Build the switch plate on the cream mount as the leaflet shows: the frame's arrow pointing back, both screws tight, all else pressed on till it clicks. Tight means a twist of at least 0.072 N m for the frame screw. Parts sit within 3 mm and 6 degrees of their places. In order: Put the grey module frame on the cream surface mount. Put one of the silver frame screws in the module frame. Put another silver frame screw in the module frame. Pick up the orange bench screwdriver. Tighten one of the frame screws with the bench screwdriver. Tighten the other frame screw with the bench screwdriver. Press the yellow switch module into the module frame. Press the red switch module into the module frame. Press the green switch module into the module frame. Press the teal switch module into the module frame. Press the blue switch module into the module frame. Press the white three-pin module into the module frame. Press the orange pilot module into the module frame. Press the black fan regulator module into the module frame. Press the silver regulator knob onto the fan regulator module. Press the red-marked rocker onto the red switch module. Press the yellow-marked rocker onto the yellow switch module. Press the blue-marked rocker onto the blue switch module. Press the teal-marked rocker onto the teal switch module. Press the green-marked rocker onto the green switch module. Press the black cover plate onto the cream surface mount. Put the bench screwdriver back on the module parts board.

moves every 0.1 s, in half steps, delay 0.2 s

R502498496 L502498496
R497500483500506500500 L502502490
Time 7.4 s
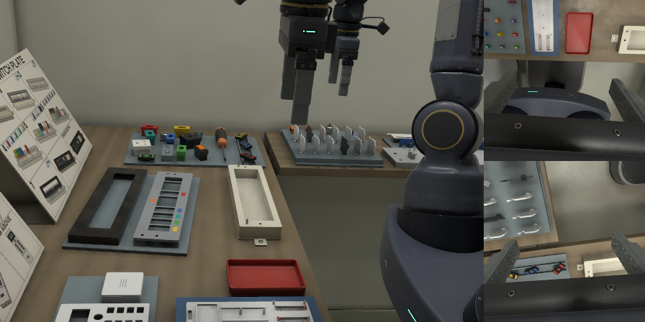C523 R562577554500600500504500400110e599490491 L519553420500600500496500600110e574490364

R490502463500516500500 L504506477
R482504437502528501500 L507510459
R475506414502538501500 L508512444
R472506402500542500500 L506516437
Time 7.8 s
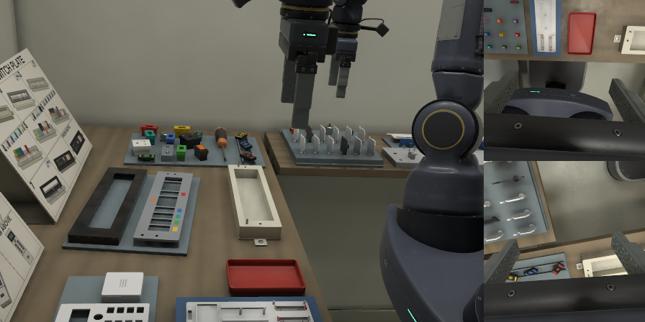C523 R560577549500600500496500400110e601490490 L519554418500600500496500600110e574490363

R470508401500542500500 L506516437
R470510401500544500500 L508516438
R470508401499544502500 L508516438
R469508403497544501500 L507516435
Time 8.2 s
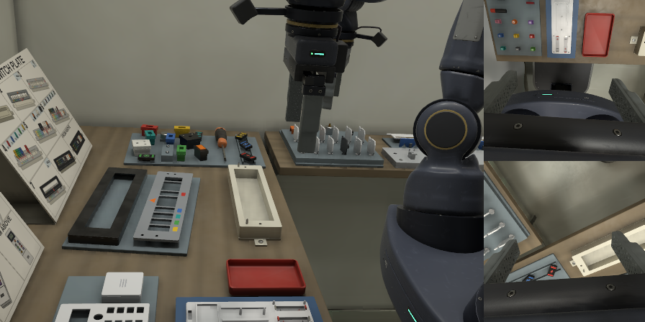C523 R554579529500600501466501406110e610489485 L520557405500600500496500600110e579489355

R468508400497544501500 L507518435
R468510400500546500500 L507518435
R469508403500544500500 L506516437
R469508403499544502500 L507516440
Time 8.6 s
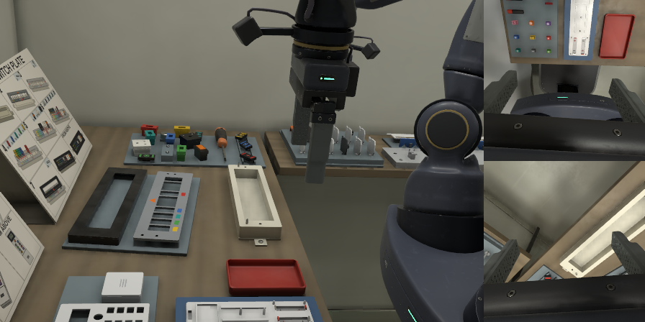C523 R547581508500600501437501422110e613490484 L522561391500600500496500600110e584489348

R468510400497546501500 L508516438
R468510400497546501500 L507516435
R468510400499544502500 L506516437
R468510400499544502500 L508518438
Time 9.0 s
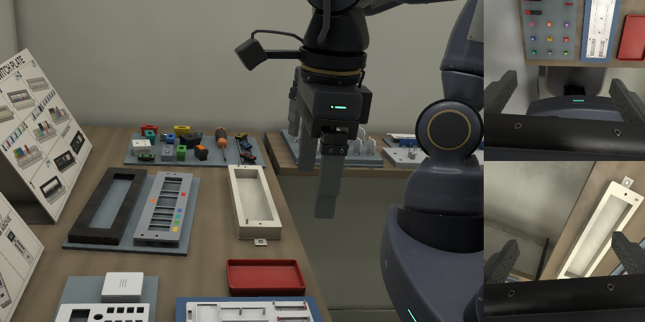C523 R540583487501600501415501447110e611490486 L523565378500600500496500600110e589489342

R468508400497546501500 L506518437
R468508400497546501500 L506518437
R468510400497544501500 L506516437
R469510407499540502500 L507516440
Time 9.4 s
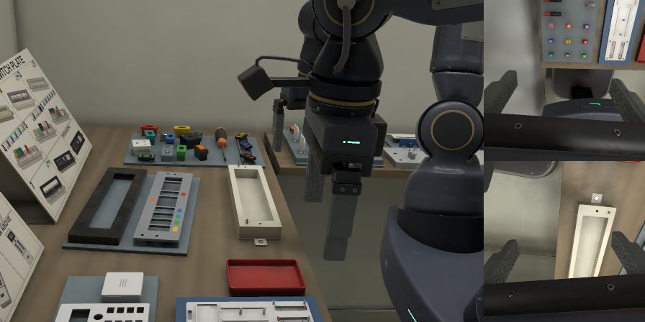C523 R533586467500600501403500477110e599490492 L524569365500600500496500600110e594490338

R474508416499534502500 L508514444
R479504434499522502500 L507512455
R485504451 L507508466
R492502470 L505506478
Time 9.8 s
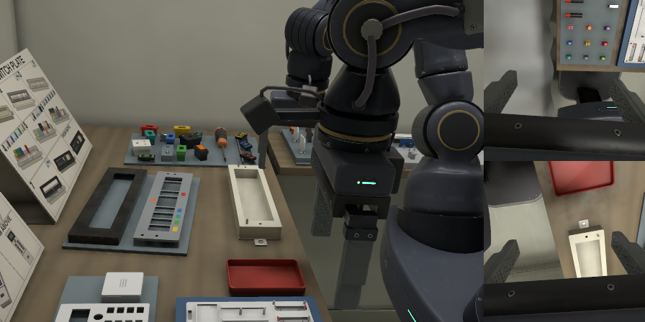C523 R527588448500600501400500503110e580493494 L525572352500600500496500600110e597490336

R497500488 L502502490
hold
hold
hold
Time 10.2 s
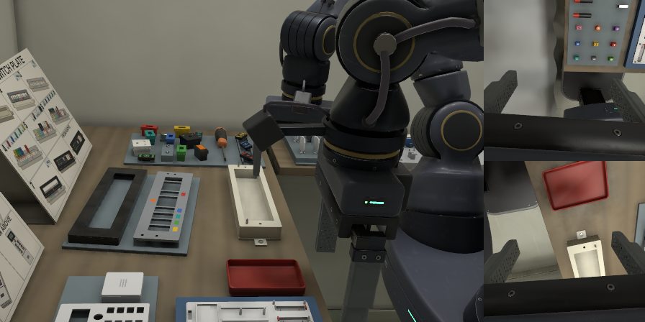C523 R525588442500600501400500505110e573494493 L525574348500600500496500600110e598490335

hold
L504498502
R504498502 L504496502
hold
L502498501
hold
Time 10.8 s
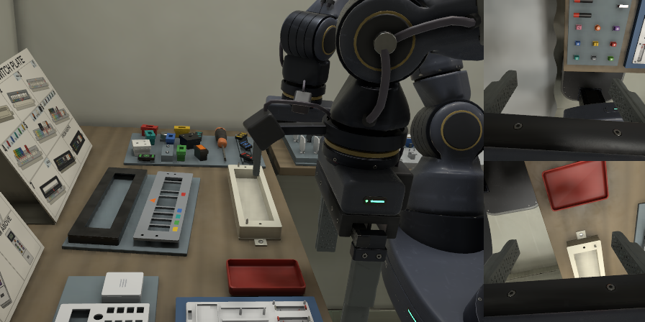C523 R525588442500600500400500505110e573494493 L525573348500600500496500600110e599490335

hold
B500499500
B502493501
B504482503
B507469504
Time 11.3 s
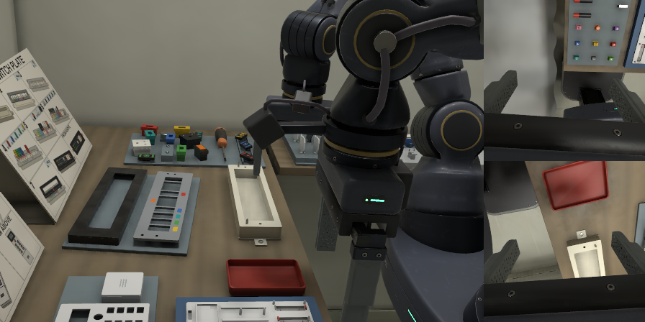C523 R525588442500600500400500505110e573494493 L525573349500600500496500600110e598490335

R501500507498502499500 B509457506
B511448507
B513442508
B514438508
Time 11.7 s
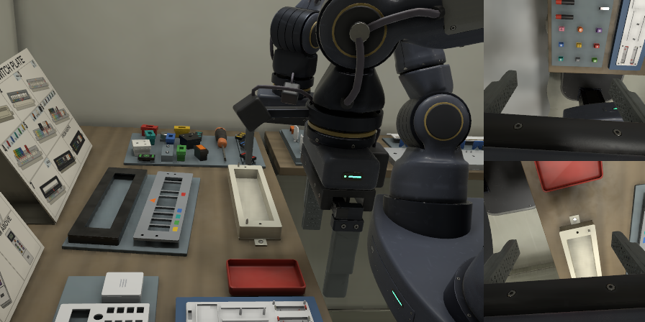C523 R521588455500600500400500504110e569494504 L522573362500600500495500600110e596490347

B514438509
B514437509
B513444507
B511451506
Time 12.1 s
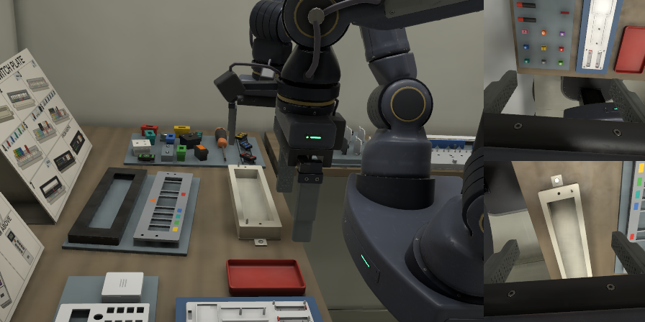C523 R513588479500600500400500502110e560494529 L517573386500600500492500600110e591490372

B509459506
B506470505
B504482503
hold
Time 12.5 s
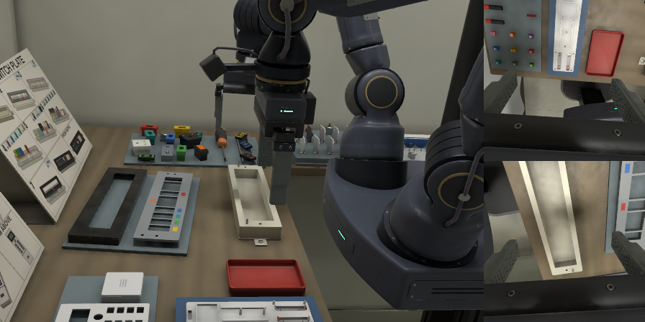C523 R506588498500600500400500500110e552494549 L512573404500600500490500600110e586490393

hold
hold
R501500503
hold
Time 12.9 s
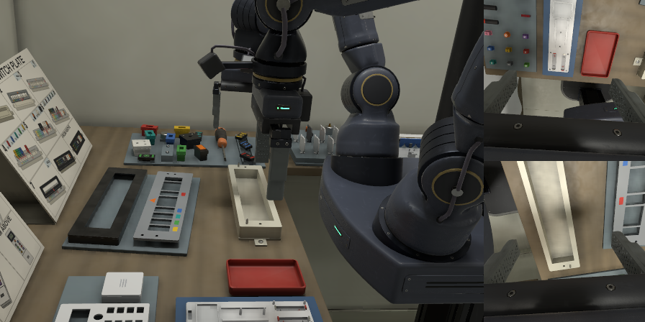C523 R505588499500600500400500499110e550494553 L511573406500600500490500599110e585490398

hold
hold
R483512494500500500486
R462526487
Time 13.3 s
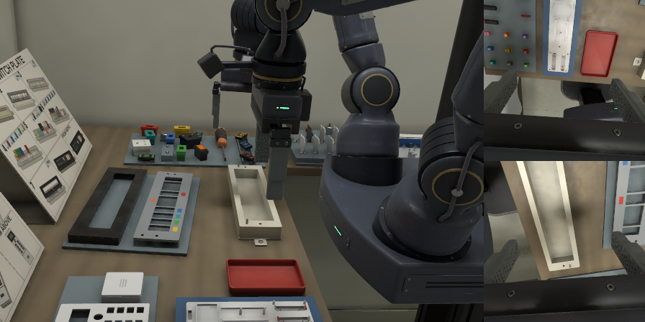C523 R505588500500600500400500500110e550494553 L511573406500600500490500599110e585490398

R440542482
R428550479
R421554475
R419554475
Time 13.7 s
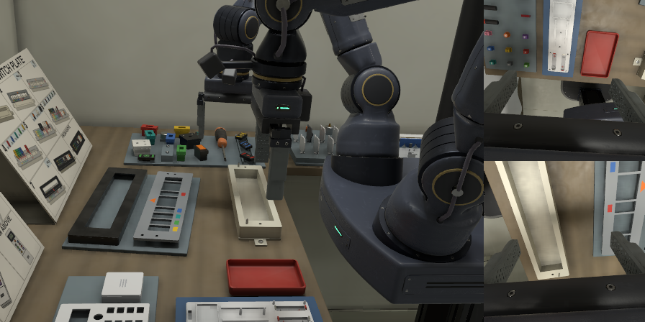C523 R495595497501600500400501500100e540497551 L511573406500600500490500599110e585490398

R421554475e420552473
R421554475e426556473
R430552480e437552474
R442548483
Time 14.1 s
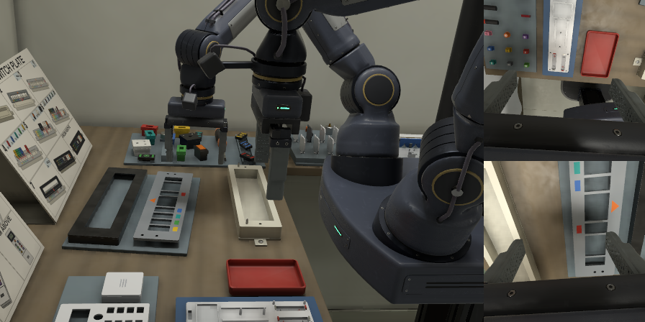C523 R478607491501600500400501500096e522507545 L511573406500600500490500599110e585490397

R462542487
R481536494
R494520499
hold
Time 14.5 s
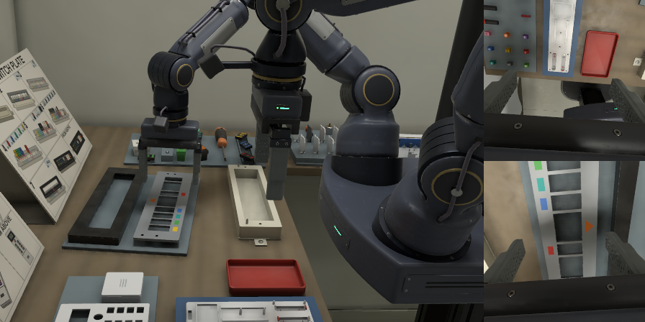C523 R467617488501600500400501500096e510517540 L511573406500600500490500599110e585490397

R502498501
hold
R502500501
R502514501
R500528500
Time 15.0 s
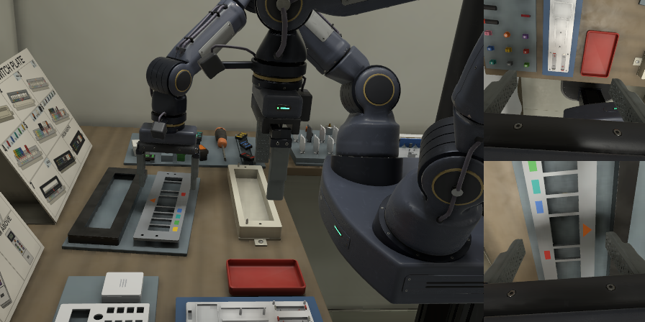C523 R467619488500600500400500500096e509519539 L511573406500600500490500599110e585490397

R499534502
R499532502
R502530501
R502520501
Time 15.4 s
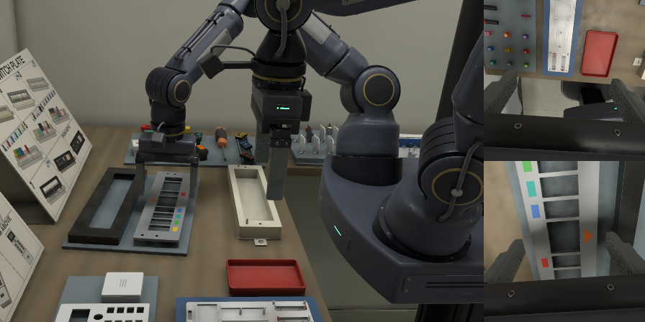C523 R466625488500600500400500500096e507521538 L511573406500600500490500599110e585490397

R502510501
hold
hold
hold
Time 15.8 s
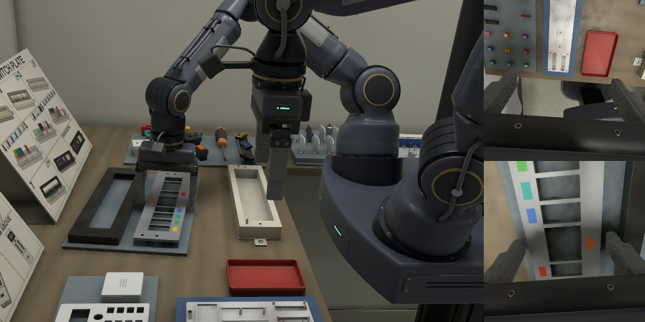C523 R466629488500600500400500500096e505523537 L511573406500600500490500599110e585490397

R502498501500502500460
R502498501500502500460
R502498501500500500460
hold
R502498501499500502460
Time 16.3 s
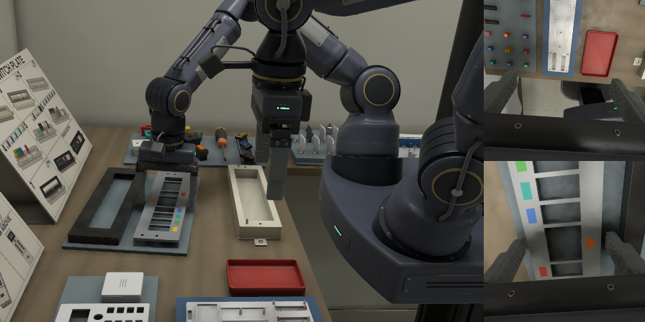C523 R466629488500600500400500500095e505523537 L511573406500600500490500599110e585490397

R502500501499500502490
R502500501500500500490
R502500501500500500490
R502488501e502500510
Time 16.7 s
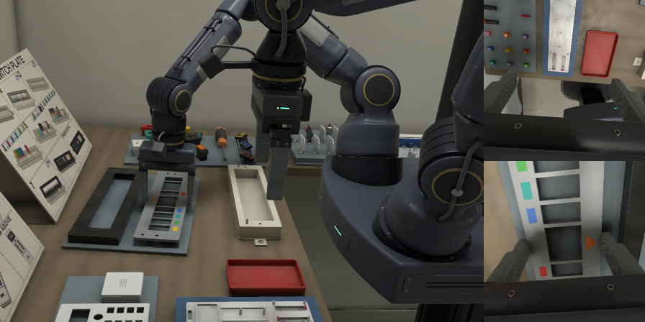C523 R466629488500600500400500500084e506523537 L511573406500600500490500599110e585490397

R502466501
R515444505500498500500
R535428509500496500500
R562438519500494500500
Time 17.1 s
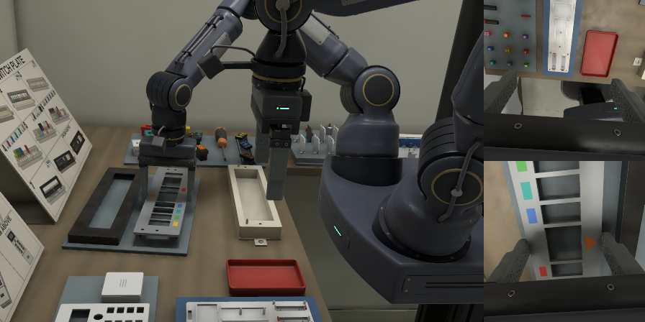C523 R467624489500600500400500500084e506522539 L511573406500600500490500599110e585490397

R581466525500494500500
R592488529501494498500e548462530
R596498530501494498500e546468529
R598500531500494500500e550466525
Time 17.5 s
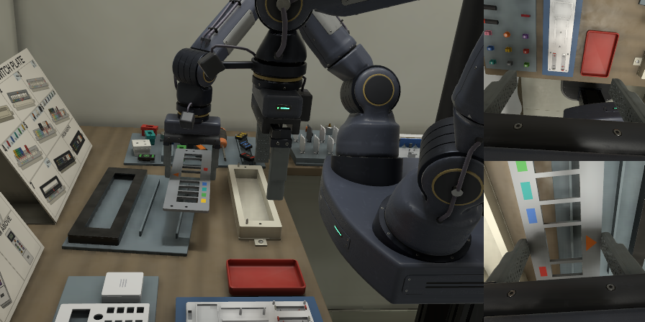C523 R480614493499600500400499496084e517511544 L511573406500600500490500599110e585490397

R596498530500494500500e550468520
R589502527
R582508524501496498500
R563518520
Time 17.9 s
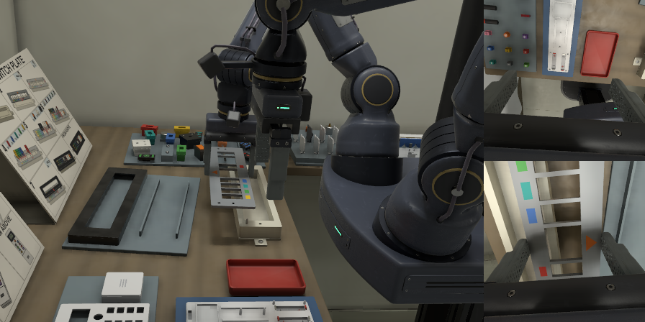C523 R501614499499600500400499491084e528504549 L511573406500600500490500599110e585490397

R538526513
R517522506498498499500
R506512501
R503502499500500500500
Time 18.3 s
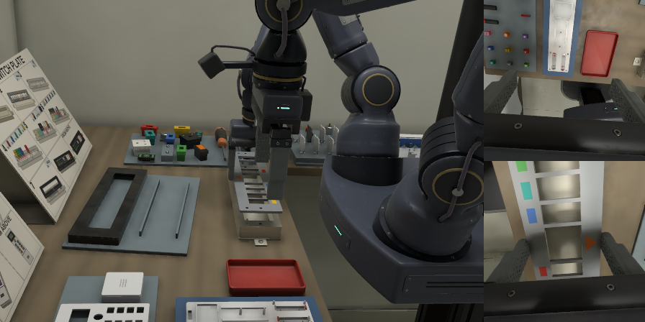C523 R512619502500600501400500490084e532501550 L511573406500600500490500599110e585490398

R503498499
hold
R502500501
R501506503
R501510503
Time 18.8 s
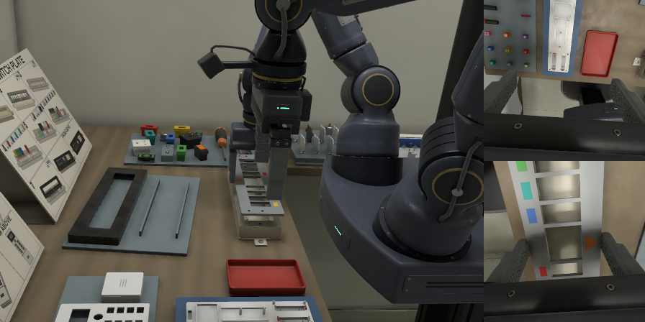C523 R512620502500600500401500490084e531501549 L511573406500600500490500599110e585490398

R502510501
R502510501
R500510500
R500510500
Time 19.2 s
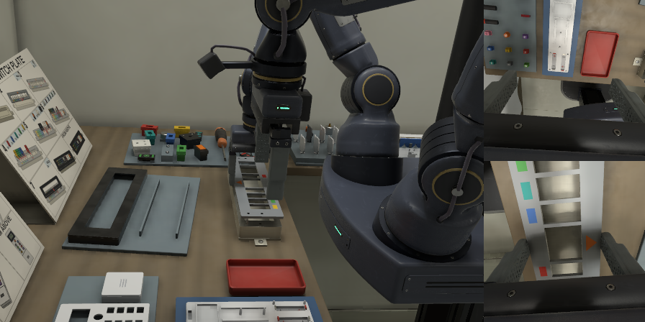C523 R512621502500600500401500490084e530502549 L511573406500600500490500599110e585490398

R502510501
R502510501
R502510501
R502510501
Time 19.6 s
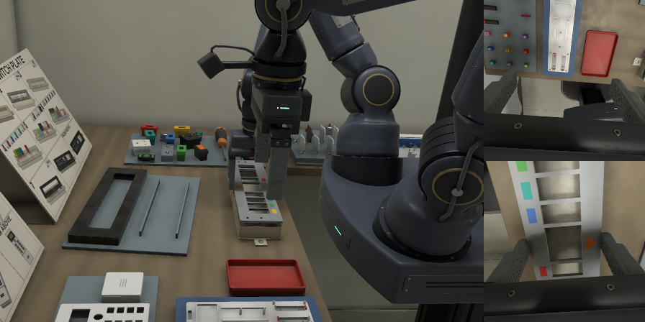C523 R512624502500600500401500490084e528503547 L511573406500600500490500599110e585490398

R503510499
hold
R502498501
hold
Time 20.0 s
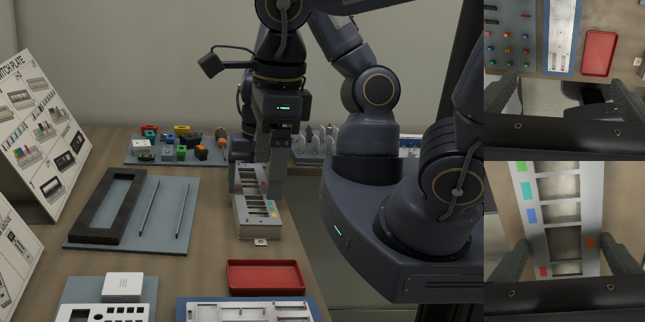C523 R512626502500600500401500490084e526504546 L511573406500600500490500599110e585490398

hold
hold
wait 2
R502500501500500500514
R502500501500500500512
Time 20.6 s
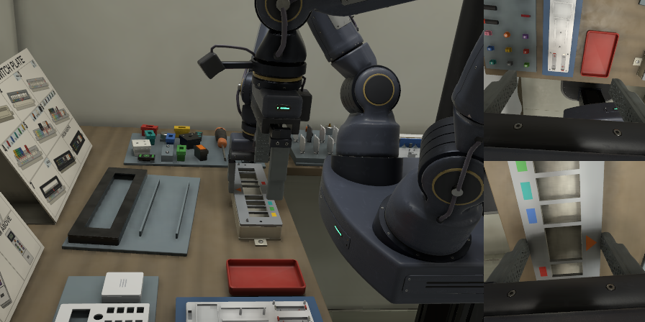C523 R512626502500600500401500490084e526504547 L511573406500600500490500599110e585490398

hold
hold
R500486500
R499464502
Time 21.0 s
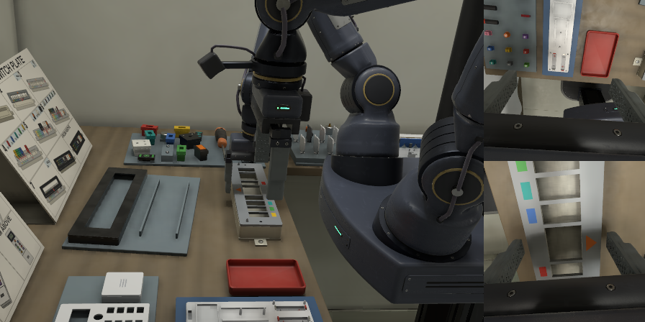C523 R512626502500600500401500490098e526504546 L511573406500600500490500599110e585490397

R488450517500496500460
R469448541500486500460
R450462558500478500460
R440480570500474500460
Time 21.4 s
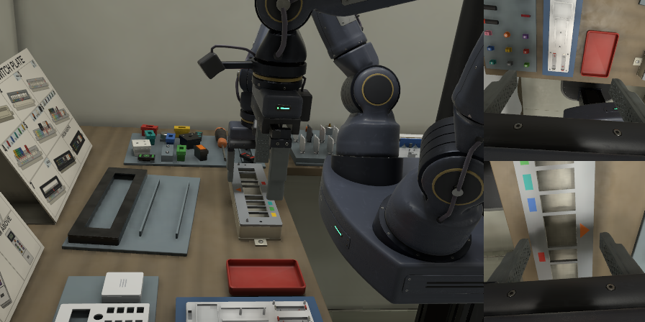C523 R511620504500600500401500489082e532501550 L511573406500600500490500599110e585490398

R435494576500472500473
R437498577500472500500
R437500577502472501500e497520536
R438500575502472501500e492524536
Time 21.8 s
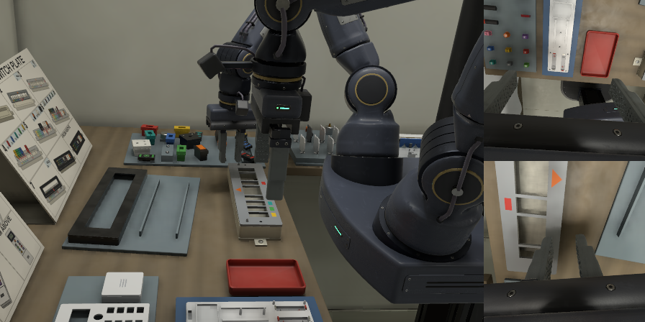C523 R497614520500600500405500469026e538501558 L511573406500600500490500599110e585490398

R435500576500470500500
R435498576500472500500
R435498576501472503500
R438498573501472503500
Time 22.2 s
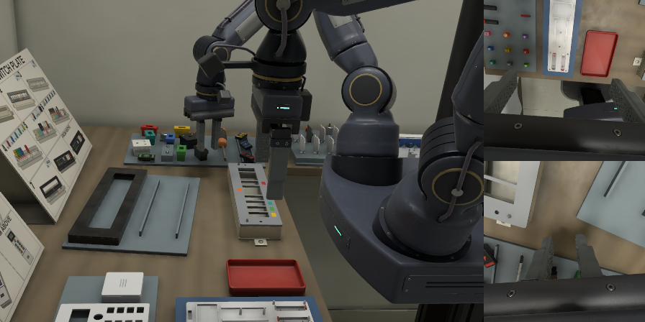C523 R483615536501600500414500449026e536506566 L511573406500600500490500599110e585490397

R438498575500472500500
R435498576500472500500
R440500570502474501500e477542527
R447502564502476501500
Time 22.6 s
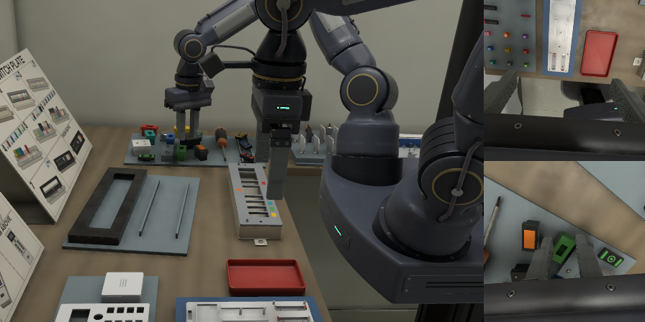C523 R469614552500600499426500433026e533513571 L511573406500600500490500599110e585490397

R458508549502484501500
R471514535
R485514519
R494506508499500502500
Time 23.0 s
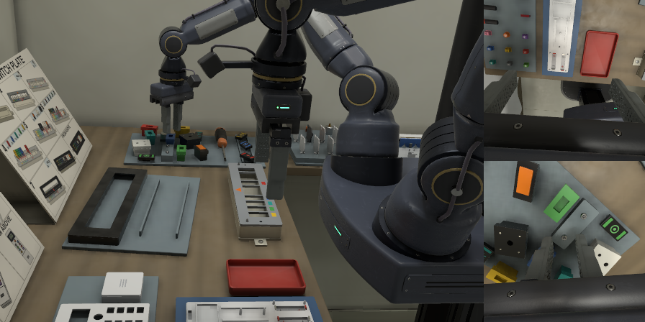C523 R458616565501600500436500423026e528521576 L511573406500600500490500599110e585490397

hold
hold
hold
hold
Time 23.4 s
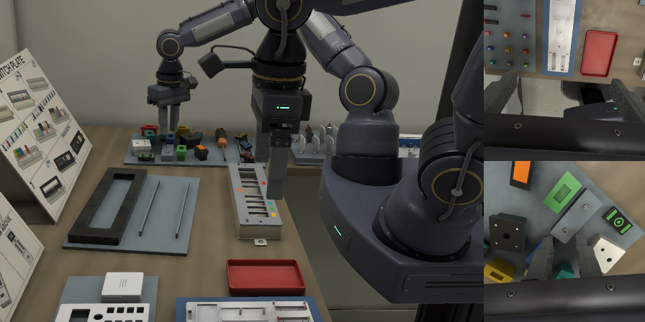C523 R457617567500600500436500423026e526524577 L511573406500600500490500599110e585490397

hold
R502498496
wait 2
R503498499
hold
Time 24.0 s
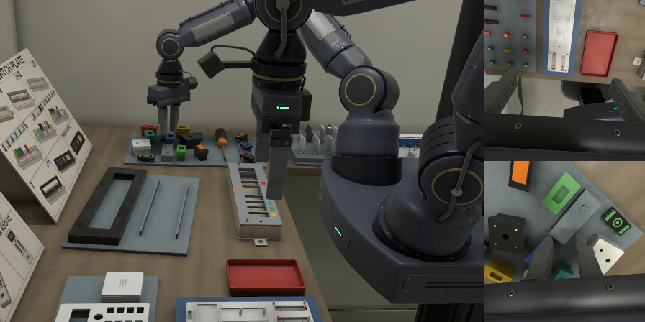C523 R457617566500600500436500423026e526523577 L511573406500600500490500599110e585490397

R503500499500500500494
R503512499
R502526501
R502536501502500501504
R499536502
R500528500
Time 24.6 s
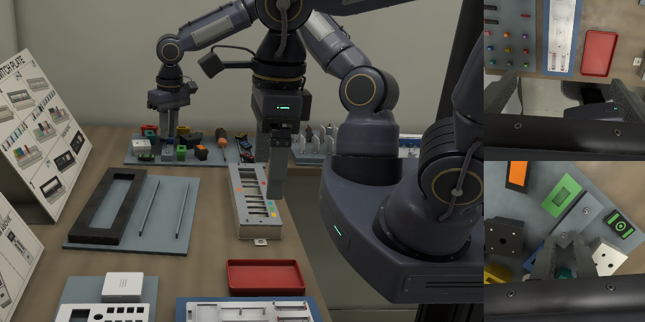C523 R457621566500600500436500423020e525525577 L511573406500600500490500599110e585490397

R500520500
R503510499
hold
hold
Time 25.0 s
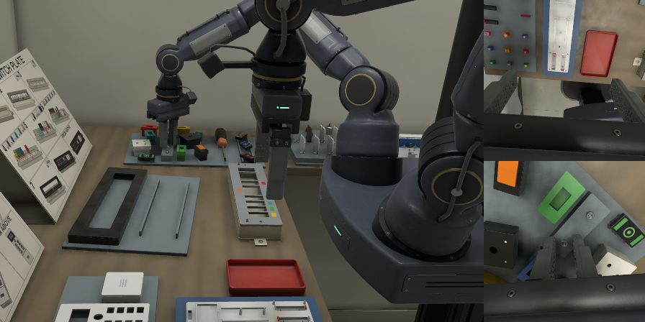C523 R456627567500600500436500423020e523528577 L511573406500600500490500599110e585490397

hold
hold
hold
R503498499500500500480
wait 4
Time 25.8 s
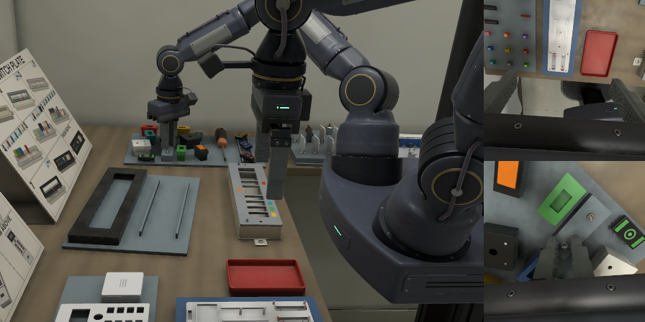C523 R457627567500600500436500423009e523528577 L511573406500600500490500599110e585490397

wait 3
R500484500
R500462500
R507438490500494500500e521472498
R519420473500488500500e529460493
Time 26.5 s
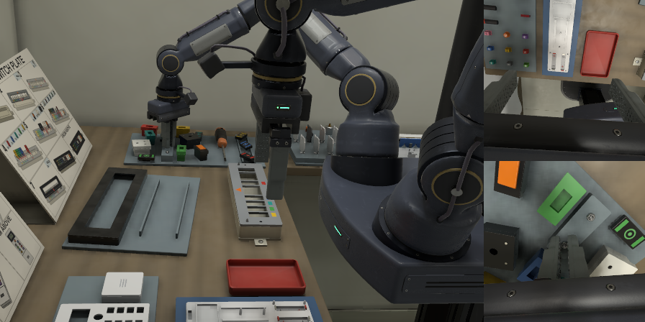C523 R457626567500600500436500423008e523527577 L511573406500600500490500599110e585490397

R533428451500484500500
R546458427501480498500
R553482412501480498500
R556496409498480499500
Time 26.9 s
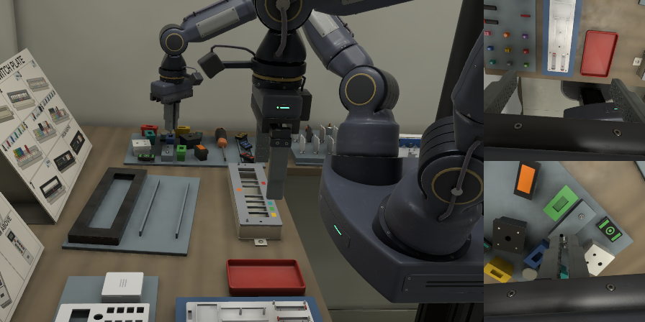C523 R460612561499600500442500418008e529519575 L511573406500600500490500599110e585490397

R556500411498480499500
R556498411500480500500e506484483
R557498407500480500500
R556498409500480500500
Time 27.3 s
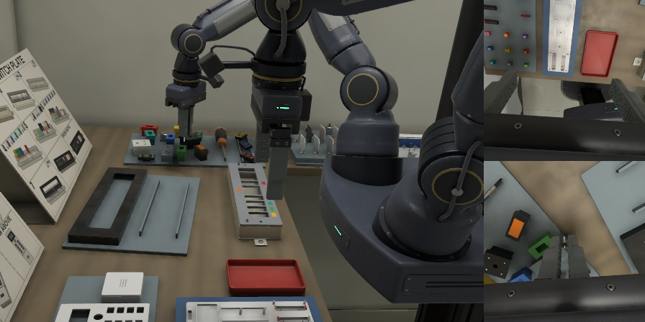C523 R471610542500600501455500410008e533512570 L511573406500600500490500599110e585490398

R555498406498480499500
R557500407498480499500
R556500409500480500500
R556498411500480500500e476500470
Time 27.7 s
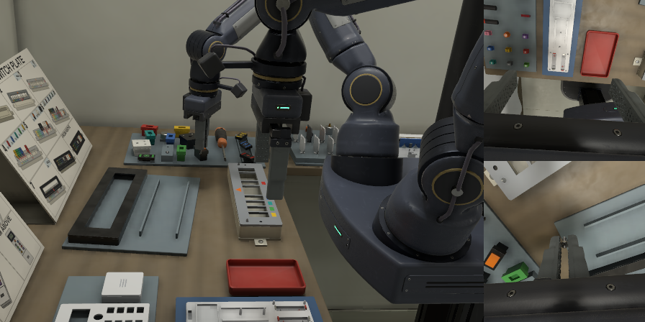C523 R483610522500600501469501405008e532509565 L511573406500600500490500599110e585490397

R556498409498480499500e473502468
R557500407498480499500e468504459
R556498409500480500500e467504452
R559500408500480500500e465506447
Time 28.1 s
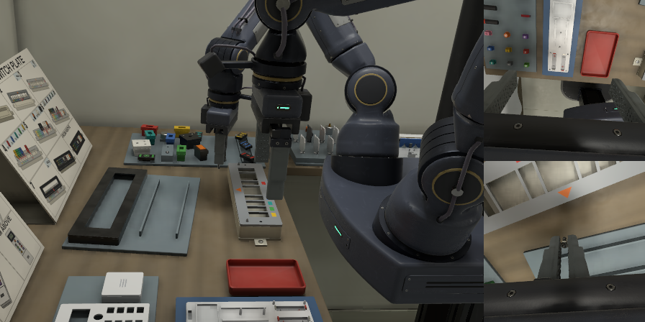C523 R495610503500600501484501401008e528508558 L511573406500600500490500599110e585490398

R556500409500480500500
R556500409498480499500
R550506417498482499500
R545520428498486499500
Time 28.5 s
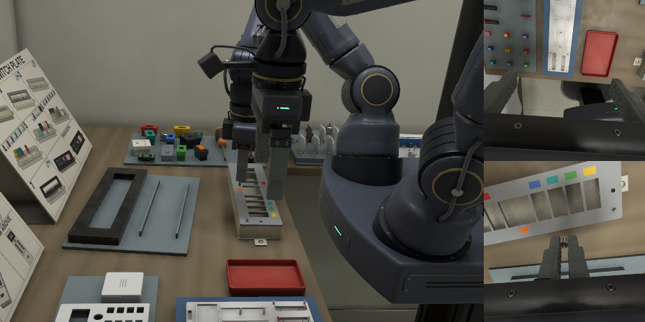C523 R506611483499600501499501400008e520509546 L511573406500600500490500599110e585490398

R531532450500492500500e469522447
R518536475e473524464
R508530493
hold
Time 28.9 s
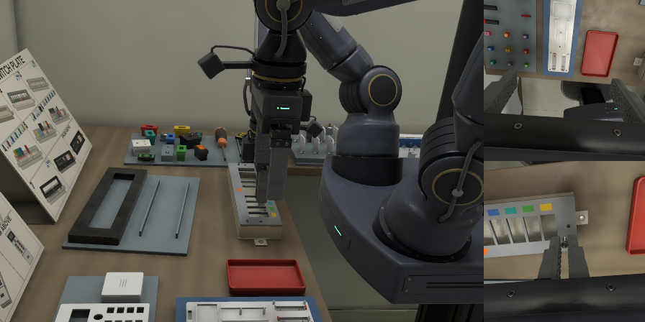C523 R515615468500600501509501400008e514512532 L511573406500600500490500599110e585490397

hold
hold
hold
hold
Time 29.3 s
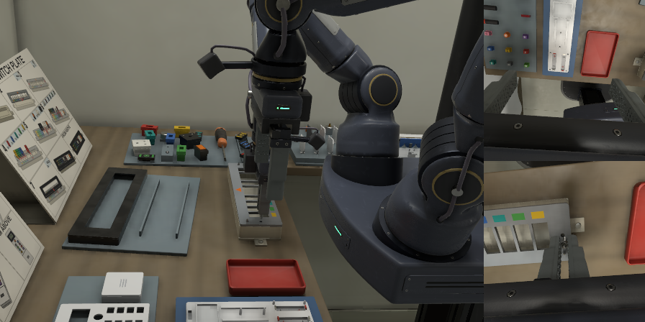C523 R516619467500600501509501400008e512514530 L511573406500600500490500599110e585490397

R501500503
R500500504
hold
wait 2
R502502501
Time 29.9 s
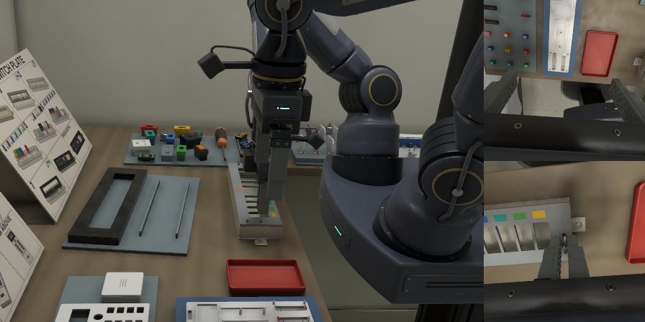C523 R516619467500600501509501400008e512514530 L511573406500600500490500599110e585490397

R504506502500498500500
R504508502
R502508501
R502508501
R502508501
